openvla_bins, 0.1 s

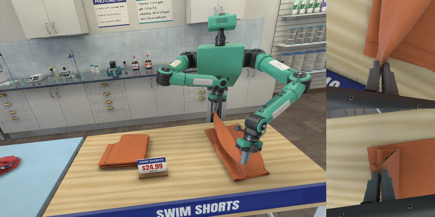R 364 13 1209, -6 91 41, 98 -2 18, 4. L 402 266 850, -12 95 27, 97 6 22, 5. Base. Camera 741, -8 -89 -44

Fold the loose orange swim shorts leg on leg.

119 122 123 129 130 124 0 123 125 126 129 131 121 5 128 128 128
